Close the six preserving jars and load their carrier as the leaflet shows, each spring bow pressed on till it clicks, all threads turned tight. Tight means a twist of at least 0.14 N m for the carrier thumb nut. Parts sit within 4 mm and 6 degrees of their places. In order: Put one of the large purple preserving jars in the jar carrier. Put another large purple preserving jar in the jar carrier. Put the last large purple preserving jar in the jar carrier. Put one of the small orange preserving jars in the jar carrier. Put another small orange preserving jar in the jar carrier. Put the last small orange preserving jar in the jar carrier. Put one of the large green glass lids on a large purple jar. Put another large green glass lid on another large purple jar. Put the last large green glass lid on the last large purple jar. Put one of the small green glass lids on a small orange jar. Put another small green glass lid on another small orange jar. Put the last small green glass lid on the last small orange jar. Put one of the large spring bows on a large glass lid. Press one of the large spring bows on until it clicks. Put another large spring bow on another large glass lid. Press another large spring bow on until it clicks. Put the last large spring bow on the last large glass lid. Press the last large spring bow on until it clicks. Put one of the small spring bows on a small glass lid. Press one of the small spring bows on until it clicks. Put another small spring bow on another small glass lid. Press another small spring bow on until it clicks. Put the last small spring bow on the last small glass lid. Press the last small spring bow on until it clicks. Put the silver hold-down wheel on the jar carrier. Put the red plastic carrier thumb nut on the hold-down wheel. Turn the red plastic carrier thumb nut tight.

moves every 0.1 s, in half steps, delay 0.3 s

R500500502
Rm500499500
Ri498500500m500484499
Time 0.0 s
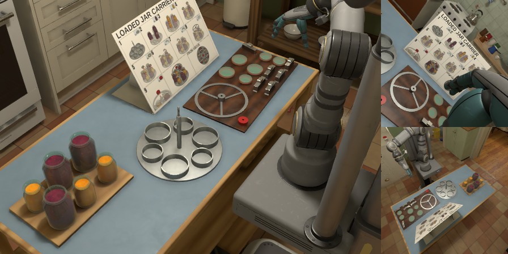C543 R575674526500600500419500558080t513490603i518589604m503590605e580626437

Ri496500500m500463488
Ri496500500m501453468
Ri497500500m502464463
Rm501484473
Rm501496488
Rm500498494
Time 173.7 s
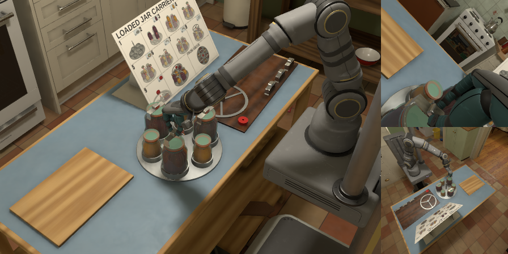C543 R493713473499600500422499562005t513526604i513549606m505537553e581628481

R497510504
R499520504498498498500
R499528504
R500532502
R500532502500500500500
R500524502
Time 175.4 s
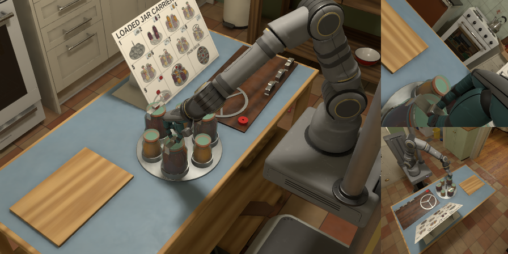C543 R493720473500600500421500561006t513525605i513550606m505537553e578630481

R511474494t500495500i500508499m500499504
R518478486t500498500i500506499
R523488483m500500507
R518498485m500500505
R514508490m500500502
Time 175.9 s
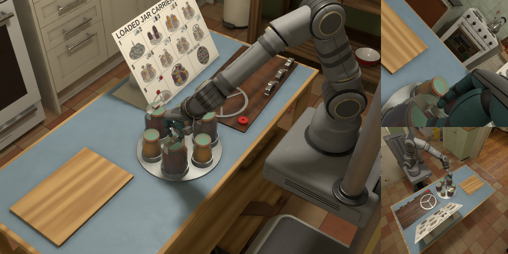C543 R494718473500600500421500561011t513521605i513554606m505537553e579629481

R507516497m500500502
R502516500m500500502
R502516502
R502522502m500500502
R502528500i499500501
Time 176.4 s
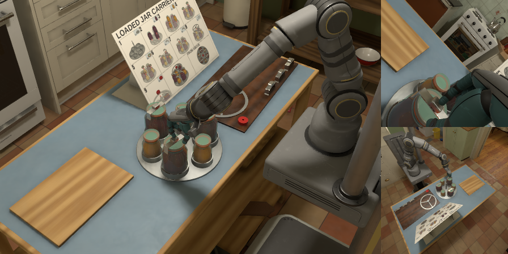C543 R497717470500600500421500561014t513520605i513558605m505536560e581628480

R502530500
hold
R502520502
R502510502
R502496502
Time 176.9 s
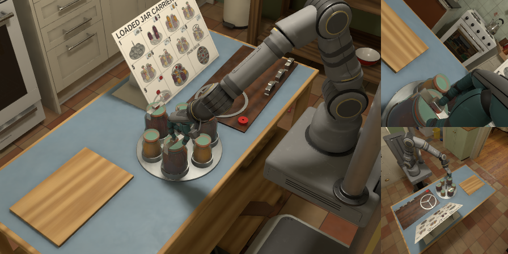C543 R496718470498600501421498561013t513520605i512557605m505536562e581629480

R502484502
R502482502
hold
hold
hold
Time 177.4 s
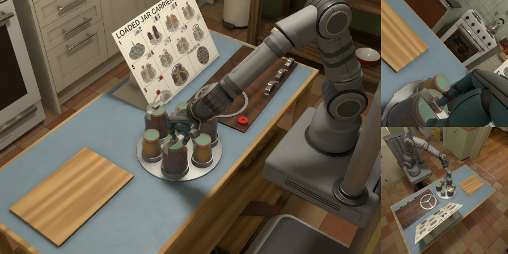C543 R497717470499600501421499561014t513520605i512558606m505536562e582629480

hold
R486502514500512500500
R474506523500522500500
R474520525500524500500
R481532517
